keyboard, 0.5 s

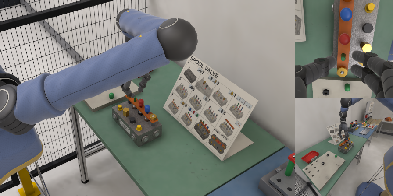R -53 1015 1309, 0 100 1, -83 1 -56, 29, tips 0 -26 176, 15 25 178, -15 25 178. Base. Camera 1174, 0 63 78, 100 0 0

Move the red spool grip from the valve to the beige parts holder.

> d23 r5 s27
